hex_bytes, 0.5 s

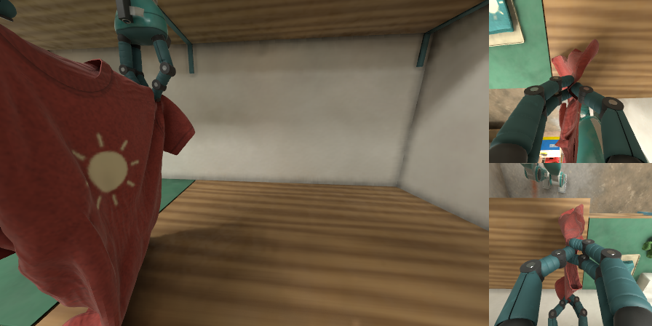R -203 -96 151, 1 100 1, -100 0 4, 0, tips 0 -2 141, 12 6 145, -12 -1 142. L -182 -55 341, 1 100 0, 98 -1 -17, 0, tips 0 9 144, 12 -3 146, -12 -3 146. Base. Head 18 14. Camera 285, 0 24 97, 100 0 0

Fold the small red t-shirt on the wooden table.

7F47FB81980080E801FFF80080080080080080080080080080580382880C7E7802FFF800800800800800800800800800800800800800800
